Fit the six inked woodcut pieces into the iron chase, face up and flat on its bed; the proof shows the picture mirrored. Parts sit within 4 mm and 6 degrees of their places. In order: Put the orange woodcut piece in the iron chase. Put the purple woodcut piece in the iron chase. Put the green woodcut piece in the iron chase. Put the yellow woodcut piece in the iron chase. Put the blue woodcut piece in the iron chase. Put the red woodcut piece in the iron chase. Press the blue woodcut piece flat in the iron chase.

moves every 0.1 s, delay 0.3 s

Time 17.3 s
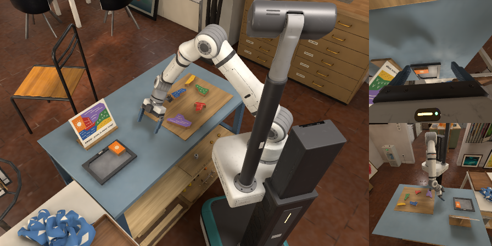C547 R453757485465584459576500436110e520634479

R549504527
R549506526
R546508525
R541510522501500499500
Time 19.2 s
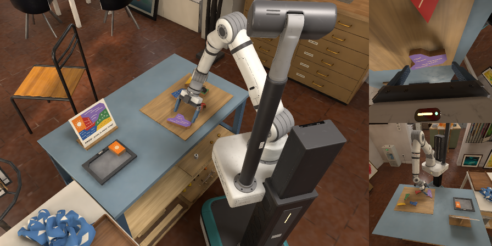C547 R495765509467586460577500436110e540632499

R500511499
R500507500
R500504500
hold
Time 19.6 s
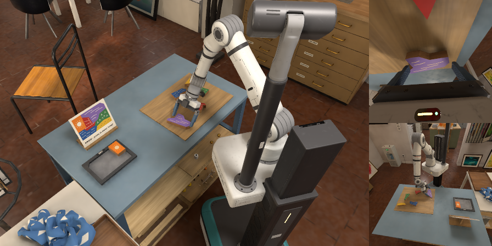C547 R493771506467586460577500437110e537636500

R500501500
hold
hold
R500499500500500500485
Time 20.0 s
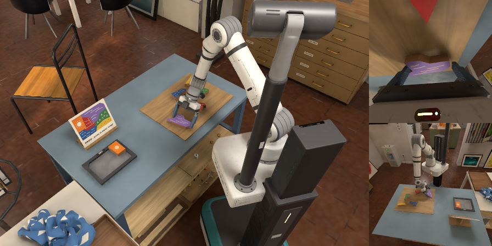C547 R493773506467586460577500436110e536637501

hold
hold
hold
R500498500
R500490500
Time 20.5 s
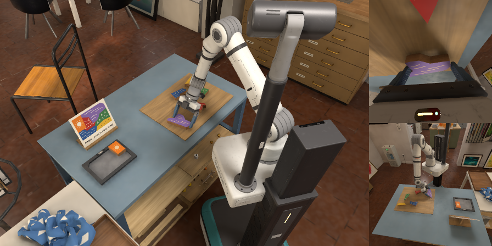C547 R493773507467586460577500436103e536637502

R498479499
R490469496500502499490
R480463493499506498500
R470461489499511497500
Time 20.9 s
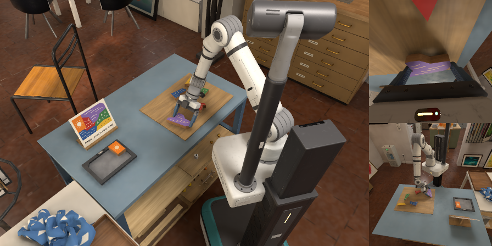C547 R493770507467586460577500436103e537636501

R463461486499515497500
R459464484500517496500
R458467483500519496500
R459472483500519497500
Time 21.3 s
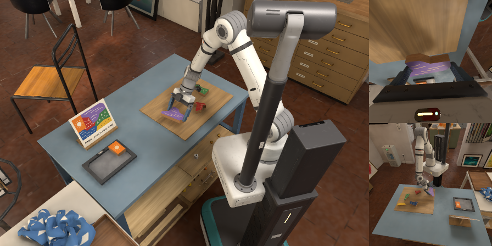C547 R484756503466587463570497428102e539627491

R460476482500520497500
R461481481501520497500
R460483481501520498500
R462487480501520498500
